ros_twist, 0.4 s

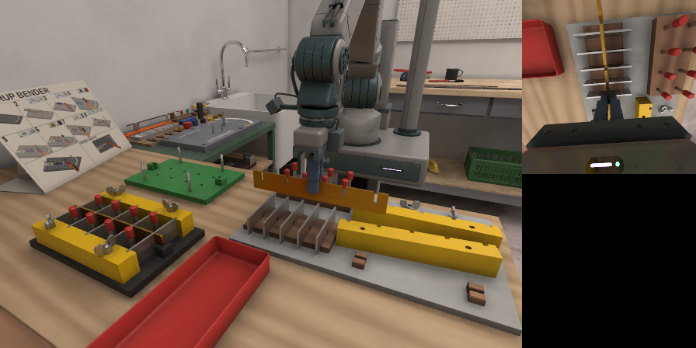R 547 17 121, 0 0 -100, -100 1 0, 4. Base. Camera 1043 167 371, -81 -43 -40, -46 89 -3

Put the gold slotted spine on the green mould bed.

twist: {linear: {x: -0.059, y: -0.226, z: -0.001}, angular: {x: 0.00, y: 0.00, z: 0.00}}
gripper: {position: 0.000}
cmd_vel: {linear: {x: 0.000, y: 0.000}, angular: {z: 0.000}}
